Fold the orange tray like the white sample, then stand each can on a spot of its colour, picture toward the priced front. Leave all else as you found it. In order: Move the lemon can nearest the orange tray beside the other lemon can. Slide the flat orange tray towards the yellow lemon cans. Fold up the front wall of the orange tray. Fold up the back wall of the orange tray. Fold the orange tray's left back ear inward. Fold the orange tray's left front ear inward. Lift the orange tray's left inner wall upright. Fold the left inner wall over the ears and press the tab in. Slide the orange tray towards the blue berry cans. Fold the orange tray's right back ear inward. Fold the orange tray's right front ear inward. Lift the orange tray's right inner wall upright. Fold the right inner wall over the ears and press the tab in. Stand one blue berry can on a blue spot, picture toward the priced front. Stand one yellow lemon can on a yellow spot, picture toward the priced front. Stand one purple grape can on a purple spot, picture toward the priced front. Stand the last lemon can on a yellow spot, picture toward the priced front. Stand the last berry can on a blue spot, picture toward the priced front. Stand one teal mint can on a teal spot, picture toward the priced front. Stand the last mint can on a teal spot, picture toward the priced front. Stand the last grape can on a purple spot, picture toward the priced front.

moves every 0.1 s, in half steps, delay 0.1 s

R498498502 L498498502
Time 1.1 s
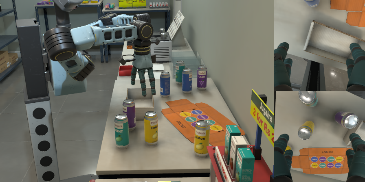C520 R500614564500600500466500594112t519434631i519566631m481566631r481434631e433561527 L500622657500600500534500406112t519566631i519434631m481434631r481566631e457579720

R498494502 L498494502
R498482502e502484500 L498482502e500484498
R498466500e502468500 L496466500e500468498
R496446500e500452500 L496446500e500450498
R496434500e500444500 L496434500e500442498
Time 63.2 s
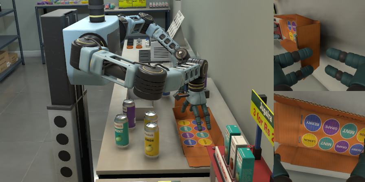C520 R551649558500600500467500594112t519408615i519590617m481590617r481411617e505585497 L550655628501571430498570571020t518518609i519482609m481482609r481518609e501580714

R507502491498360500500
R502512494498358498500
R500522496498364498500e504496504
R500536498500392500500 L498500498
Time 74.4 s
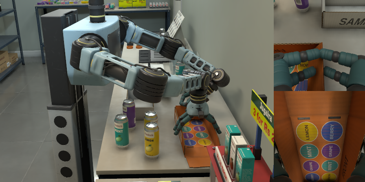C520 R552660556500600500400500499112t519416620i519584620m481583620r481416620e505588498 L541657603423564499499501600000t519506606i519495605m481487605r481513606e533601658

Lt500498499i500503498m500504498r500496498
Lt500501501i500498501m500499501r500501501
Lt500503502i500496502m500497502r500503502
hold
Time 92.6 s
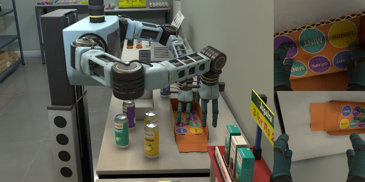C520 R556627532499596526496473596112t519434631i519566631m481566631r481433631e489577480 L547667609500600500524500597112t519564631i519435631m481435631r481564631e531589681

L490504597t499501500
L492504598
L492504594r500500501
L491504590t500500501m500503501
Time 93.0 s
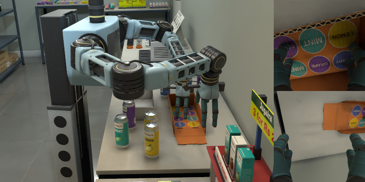C520 R556627532499596526496474596112t519434631i519566631m481566631r481433631e490577480 L546667624501600500522500597112t518565631i519435631m481435631r481564631e525587693

L491504580i500503501
L493504566
L494504544500498502500
Li500504501m500503501
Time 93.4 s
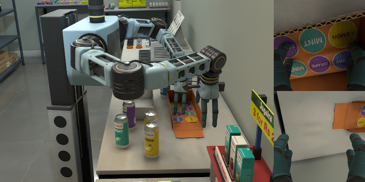C520 R556627532499596526496474596112t519434631i519566631m481566631r481433631e490577480 L545667636501600500522500598112t518565631i519436631m481436631r481564632e517585702

Lt501496501i500508502m500508502r500494502
Lt501492502i500513503m500513503r500488503
Lt500492502i500512503m500513503r500488503
L498506504i500508502m500508502r500491502
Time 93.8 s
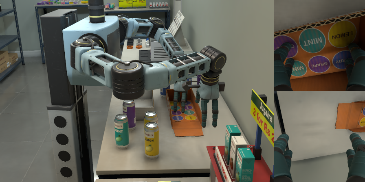C520 R556627532499596526496474596112t519434631i519566631m481566631r481433631e490577481 L545667639500600500522500598107t519563632i519440632m481439632r481563632e515584704

Lt500499500i500501501m500502501r500496501
L498508500t500501500i500499500m500499500r500499500 B500500501
L500508496500502500500i500498500m500498500r500501500 B500500503
L501508492t500502499i500497499m500498499r500501499 B500500506
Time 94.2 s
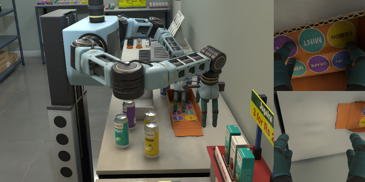C520 R556627533499596526496474596112t519434631i519566631m481566631r481433631e490577481 L545667639500600500521500598102t518560633i519442633m481442633r481560633e515584704

L503508486502504500500t500502499m500497499r500502499 B500500509
L505508482502506500500i500497499 B500500512
L506506478500506500500t500502499i500497499m500497499r500503499e522500480 B500500514
L508506473500508500500 B500500516
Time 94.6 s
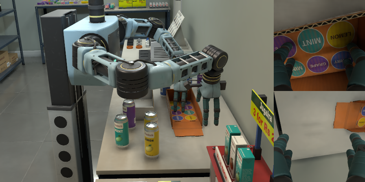C520 R558627536498596526494474596112t519434631i519566631m481566631r481433631e492577482 L545667640500600500521500598105t518561632i519440632m481439632r481560632e514585704

L508506471500508500500t500502500 B500500518
L511506465500510502500i500498500 B500500520
L511506463500512502500 B500500522
L513506461500512500500m500499500 B500500523
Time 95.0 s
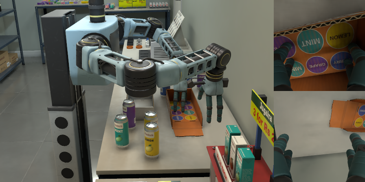C520 R561627542497596526489474596112t519434631i519566631m481566631r481433631e498577484 L545667640500600500520500598108t518563632i519438632m481438631r481561632e513585704

L513506459500512500500 B500500524
L514506457500512500500 B500500524
L514506455500514500500 B500500524
L514506455500514500500 B500500525
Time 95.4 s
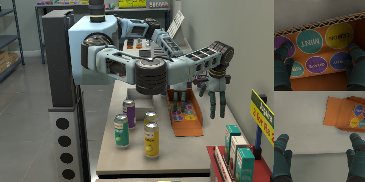C520 R564627550495596526482474595112t519434631i519566631m481566631r481433631e506577488 L545667640500600500520500598109t518563632i519437632m481437631r481561632e510586704

L514506455500514500500 B500500525
L514506455500514500500 B500500524
L514506457500512500500 B500500523
L513506459500512500500i500501500m500501500 B500500522
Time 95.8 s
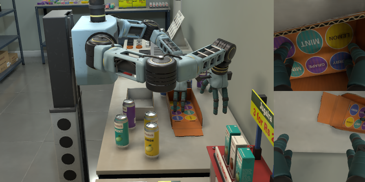C520 R567627559493596525475474593112t519434631i519566631m481566631r481433631e513577493 L545667640500600500520500598110t518563632i519437632m481437631r481562632e508587703

L513506461500512500500 B500500521
L511506463500512500500 B500500519
L511506467500510500500 B500500517
L508506471500508500500 B500500515
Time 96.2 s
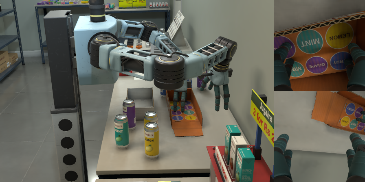C520 R569627566492596525470474592112t519434631i519566631m481566631r481433631e520577497 L545667640500600500520500598109t518563632i519438632m481437631r481562631e506588702

L508506475500508500500i500499500 B500500513
L506506478 B500500511
L505504482500506500500m500499500e513498483 B500500508
L503506488 B500500505
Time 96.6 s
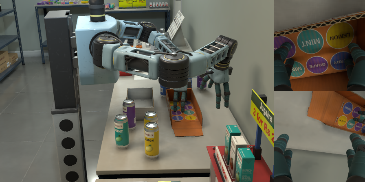C520 R570627571491596525467474591112t519434631i519566631m481566631r481433631e523577500 L545667640500600500520500598110t518564632i519438632m481438631r481563631e504589701

L501506492
hold
hold
hold
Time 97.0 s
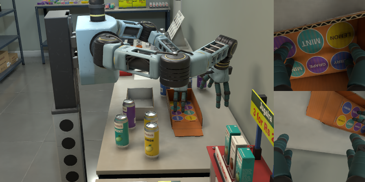C520 R571627572491596525466474590112t519434631i519566631m481566631r481433631e524577501 L545667639500600500521500598110t519564631i519438632m481438632r481563631e505588700

R482522519526518504500t500502500i500497500m500498500r500503500 L500492502500502500500t500498500i500501499m500501500
R465546539551534510500t500513500i500488500m500488500r500513500 L500488504500504500500t500493501i500509501m500509502r500491502
R451566554573550514500i500488500m500488500 L500492504t500484503i500523503m500523503r500477504
R447574558581554515500t500511500i500489500m500489500r500511500 L500502502t500476503i500536502m500536502r500464503
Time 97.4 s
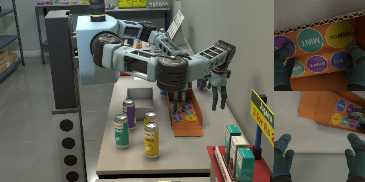C520 R568631575491592539476460588101t519442631i519559631m481560632r481441631e522579499 L545666640500600500522500598100t519559632i519443632m481442633r481559632e505588700

R455590554565544513500i500495500m500491500r500505500 L498512502t500476501i500536498m500536498r500463499
R468600551543532510500t500505500i500496500m500496500r500505500 L498518502t500502497i500492497m500492497r500505497
R483582539i500496500m500496500r500504500 L498520502t500510497i500483497m500484497r500513496
R502498500498500500500 L502500502500500500500t500509497i500477497m500478497
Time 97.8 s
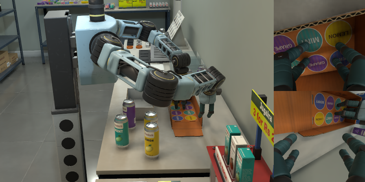C520 R562644584498574567497433574085t519450631i519551631m481550631r481449631e513588491 L545666640501600500523500597058t519543633i519469633m481468633r481538634e505588700

Rt500506501i500490501m500490501r500510501 Li500481497m500482497r500509497
Rt500511500i500484500m500484500r500516500 L500496500i500486498m500487498r500507498
R499482494t500511500i500484500m500484500r500516500 Li500497500m500497500r500502499
Ri500488499m500488499r500512499 Li500503500m500503500r500499500
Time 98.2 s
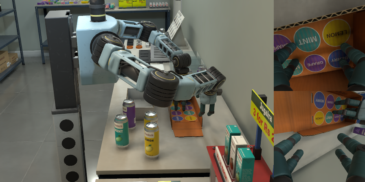C520 R563643583497575566496434575064t519459632i519540632m481539632r481460632e513588491 L546666640500600500523500597084t519548631i519447630m481447630r481551630e505588700

Rt500493499i500509499m500510499r500491499 Li500505501m500504501r500497501
R498500502t500489500i500514500m500515500r500486500 L498500502m500503501
R495520514504500500500 L496510502
R492542529506502500500t500496500 L492520501500500502500m500501500
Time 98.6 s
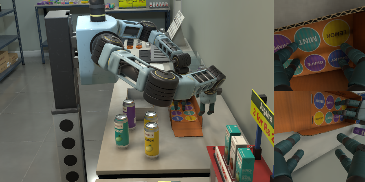C520 R563642583497576565496435575073t519454631i519543632m481544632r481456631e513588491 L546666640501600500523499597080t519548631i519451631m481451631r481549631e505588700

R489564541508504501500 L492522501
R488574549508506501500
R489566555508506501500
R491552559
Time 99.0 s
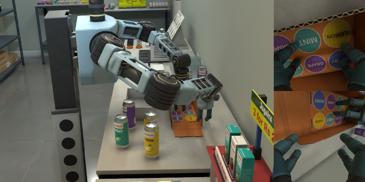C520 R561651589498573569498431573079t519452631i519547632m481548632r481453632e514592494 L546667640500600500523500597080t519548631i519452631m481452631r481549631e504588700

R484532549m500500499
R475516534 Lt500500501
R460506519 Li500499501
R453500512
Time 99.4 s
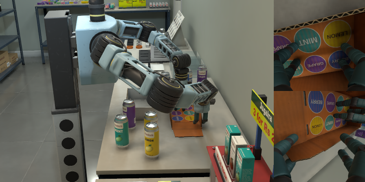C520 R559657596499572570499430572079t519452631i519547632m481548631r481453631e517596498 L546667640500600500523500597080t519548631i519452631m481452631r481549631e504588700

R447498516 Lr500498501
R448496522504500500500 Lm500500501
R451496530506500500500 Li500498501
R459496537510500501500r500500499 Lt500499500r500498500
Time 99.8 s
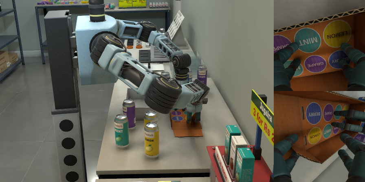C520 R551657598499571570499430571079t519452631i519547632m481548631r481452631e515596496 L546667640500600500523500597080t518548631i519453631m481452631r481549631e505588700

R470496546510500501500
R482496549512500501500 L494518501500500500500
R496498552512500501500 L494518501
R506500551512500501500
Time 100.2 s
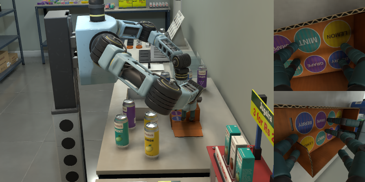C520 R547656605499567574499426567079t519452631i519547632m481548631r481450630e516598498 L546667640500600500523500597079t518548631i519452631m481452631r481548631e504588700

R516504544512500501500r500502501 Li500498500
R523506538510500501500r500503501
R526506528
R524504522504500500500 Lr500498501
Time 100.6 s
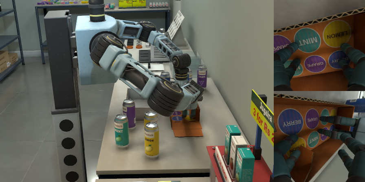C520 R549656611499563578499422563079t519452631i519547632m481548631r481451631e518601502 L546667640500600500523500597080t518548631i519452631m481452631r481548631e504588700

R519502514 Lm500501500
R511502509502500498500
R506500504
R502500502 Lr500497500
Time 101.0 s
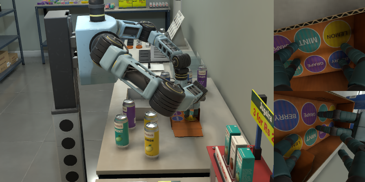C520 R552657614499562579499421562079t519452631i519547632m481548631r481452631e519603505 L545667640500600500523500597080t518548631i519452631m481452631r481548631e504588700

Li500497500
hold
Lm500501500
L494518501t501500501
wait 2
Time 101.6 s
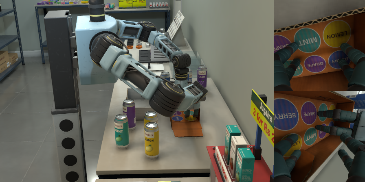C520 R553657614499561579499421561079t519452631i519547632m481548631r481452631e519603505 L546667640500600500522500597080t518548631i519452631m481452631r481548631e504588700

R477496484496500500500
R457496464492500501500e485474463
R453496438486502501500r500500501e476462446
R461500416482500500500
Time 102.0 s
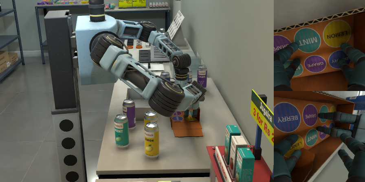C520 R550657612499563578499422563079t519452631i519547632m481548631r481453631e518601503 L546667640500600500523500597080t519548631i519452631m481452631r481547631e505588700

R464502405480500500500r500499500 Lr500500501
R460504398482500500500
R446502403486500501500
R433502416
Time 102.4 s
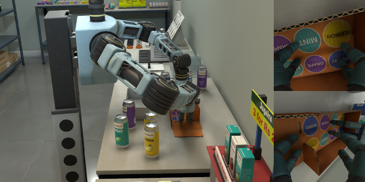C520 R544657598500569572499428569079t519452631i519547632m481548631r481452632e512595493 L546667640500600500523500597080t519548631i519452631m481452631r481547631e505588700

R426502444
R428500476 Li500496500r500501500
R448500520
R471500556 Lt500499500
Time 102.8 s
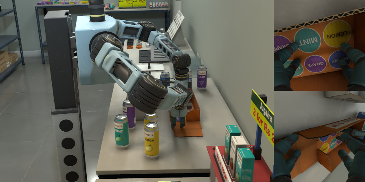C520 R534657587500572569499431572079t519452631i519547632m481548631r481452631e503590485 L545667640500600500523500597080t519548632i519453631m481452631r481547631e505588700

R501500558
R523500542 Li500495501
R540498523 Lt500499500
R549500516e526502520 Lr500502500
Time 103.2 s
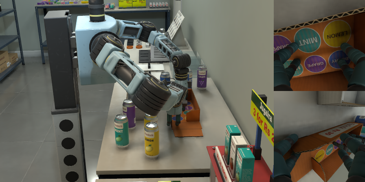C520 R532657594499572569500431572079t519452631i519547632m481548631r481452631e507594488 L546667640500600500523500597080t519548631i519452631m481452631r481547631e505588700

R551500518502500500500
R548500526504500500500
R543498534508500499500 Li500495500r500503500
R535498541510500499500
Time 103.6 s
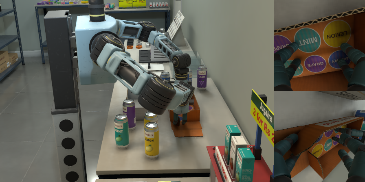C520 R539657597499572570500430572079t519452631i519547632m481548631r481452631e511594492 L546667640500600500523500597080t519548631i519452632m481452631r481547631e504588700

R524496546512500499500
R512498549512500499500
R498498550512500499500 Lr500504500
R486502549512500499500
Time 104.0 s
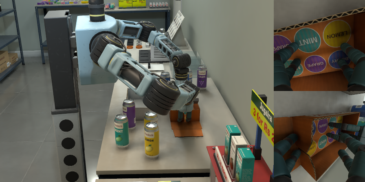C520 R544657603499568574500426568080t519451631i519547632m481548631r481452631e514597496 L546667640500600500523500597080t519548631i519452632m481452631r481547631e504588700

R476504542510500499500t500502500 Li500495499
R473506536508500501500
R472504528506500500500
R472504520506500500500 Lm500499500r500505500
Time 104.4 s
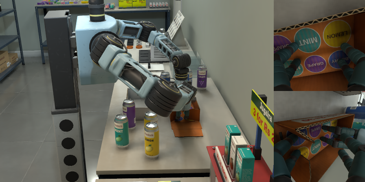C520 R541657610499563577499423563079t519452631i519547632m481548631r481452631e516600499 L545667640500600500523500597080t519548631i519452631m481452631r481547631e504588700

R481502512 Lt500499500i500495500
hold
Rt499501501 Li500495500
hold
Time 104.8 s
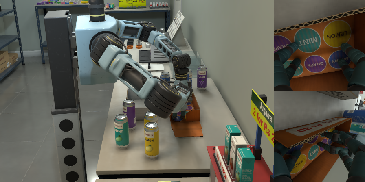C520 R538657612499562579499421562079t519452631i519547632m481548631r481452631e516601500 L545667640500600500523500597080t519548631i519452631m481452631r481547631e504588700

R498500502
Lr500505500
Rt501500500
hold
hold
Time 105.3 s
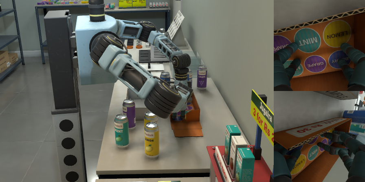C520 R538657612499561579499421561078t518453632i519547632m481548631r481452631e515601500 L545667640501600500523500597080t519548631i519452631m481452631r481547631e504588700

Rt501499499 Lr500506499
Rt500501499i500499499m500497500r500502499
R506498474492500499500t500508493i500489488m500486486r500511488 L494520501
R515494439484500499500t500514486i500488487m500485486r500512487 L494522501i500495500r500500501
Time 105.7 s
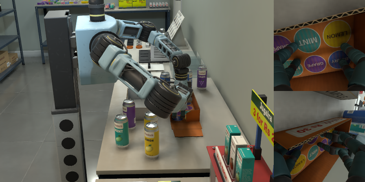C520 R538657612499561579499421561078t519453631i519547631m481547631r481452631e515601500 L545667640500600500523500597080t519548631i519452631m481452631r481551631e504588700

R520490403478500500500t500517483i500484483m500485483r500517483 L494524501m500499501r500497501
R520490381476500500500t500512486i500488487m500490488r500513487 L494528501r500496501
R520490375478500500500t500509491i500490490m500492491r500510490 Lt500500501r500496500
R522490375480500500500t500508495i500492494m500492495r500508494 Lr500495500
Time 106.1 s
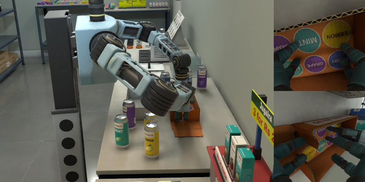C520 R540656601499568573499427568043t519471614i519530615m481529614r481470615e512596494 L545667640500600500523500597080t518548631i519451631m481452631r481552631e504588700

R524498382474500500500t500509498i500491497m500491498r500509497 Lr500495500
R523510388466500499500t500501499i500498499m500498499r500502499 Lm500499501
R521522393460500501500t500501500i500498500m500498500r500502500 Li500497501r500497501
R519528397456500500500t500502499i500497498m500497498r500503498e487474485
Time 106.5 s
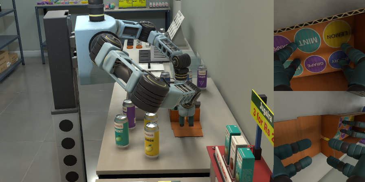C520 R543656581499577564499436577025t519480609i519521610m481521609r481479609e505589486 L545667640500600500522500597082t518548631i519450631m481452631r481548631e504588700

R515548417462500501500t500507497i500491496m500491496r500508496e497486494 Li500499500
R511570445t500501500i500499500m500499500r500501500 Li500499500
R504572474t500503499i500495498m500496498r500505498 Lm500499500
R503558492t500499502i500501502m500502502r500499502 Li500499500
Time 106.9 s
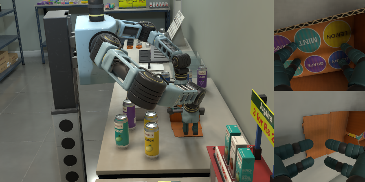C520 R545663567499588548499452588017t519483608i519517607m481516607r481483607e504587484 L545667640501600500522500597082t518548631i519450631m481452631r481548631e504588700

R502536502t500499501i500501501 Li500501500r500497500
R500520506
R499512510 Lt501499501
R501506516 Li500502500
